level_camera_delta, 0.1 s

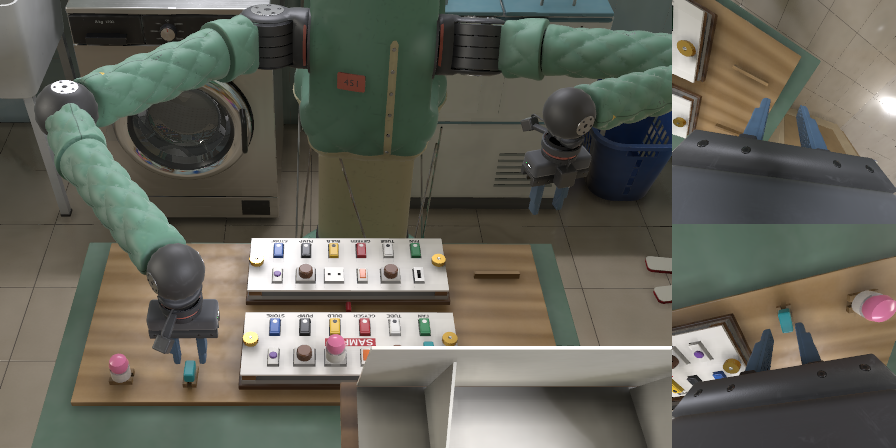R -230 1159 908, 0 100 1, -100 0 -2, 32. L 411 1053 1189, 0 100 0, 96 0 29, 38. Base. Camera 1232, 1 68 73, 100 -2 0

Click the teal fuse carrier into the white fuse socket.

R497505497500502500500 L500500501500500500500 B500500500
